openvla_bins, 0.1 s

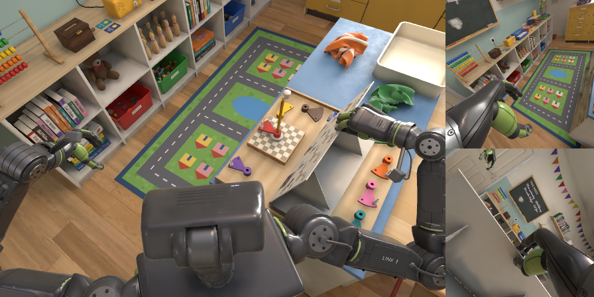R 337 -59 791, -21 -2 98, -81 -56 -18, 0, tips 15 40 123, 23 53 126, 6 51 126, -10 43 56, -22 42 51. L -343 16 771, 37 40 84, 32 79 -52, 63, tips 15 -8 125, 24 -86 126, 6 -86 125, -10 -40 66, -21 -39 59. Base. Camera 1713, -6 -54 -84

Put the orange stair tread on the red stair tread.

128 128 129 128 126 127 0 128 128 128 128 128 128 128 128 128 128 128 128 128 128 128 128 128 128 128 128 128 167 128 128 128 128 128 128 128 128 128 128 128 128 128 128 128 128 128 128
